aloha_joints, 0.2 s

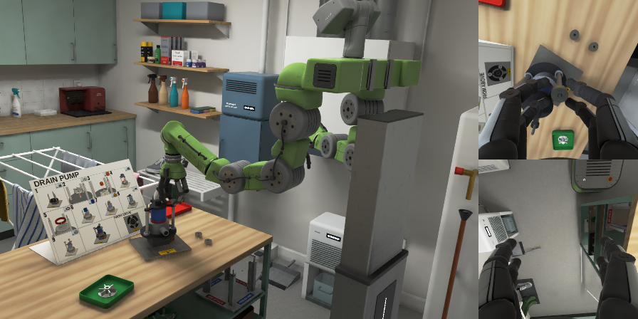R joints 27 -13 91 34 122 145 5, 466 -394 209, 0 0 -100, 0 100 0, 126, tips 18 -74 147, 18 74 147, -18 74 147, -18 -74 147. L joints 6 9 53 52 117 152 126, 565 245 178, 0 -1 -100, -97 -26 0, 24, tips 18 19 148, 18 -21 147, -18 -21 147, -18 20 147. Torso joints 844. Base. Camera -619 1205 759, 65 -72 -26, -73 -68 5
[0.103, 0.160, 0.921, 0.915, 2.038, 2.655, 2.194, 0.19, 0.018, 0.019, 0.148, 0.018, -0.021, 0.147, -0.018, -0.021, 0.147, -0.018, 0.020, 0.147, 0.472, -0.229, 1.580, 0.589, 2.138, 2.526, 0.095, 1.00, 0.018, -0.074, 0.147, 0.018, 0.074, 0.147, -0.018, 0.074, 0.147, -0.018, -0.074, 0.147, 0.844, 0.000, 0.000, 0.000]

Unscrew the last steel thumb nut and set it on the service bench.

[0.099, 0.104, 1.034, 0.824, 2.111, 2.560, 1.812, 0.16, 0.018, 0.018, 0.147, 0.018, -0.018, 0.147, -0.018, -0.018, 0.147, -0.018, 0.018, 0.146, 0.476, -0.236, 1.557, 0.630, 2.124, 2.545, 0.076, 1.00, 0.018, -0.074, 0.147, 0.018, 0.074, 0.147, -0.018, 0.074, 0.147, -0.018, -0.074, 0.147, 0.847, 0.000, 0.000, 0.000]
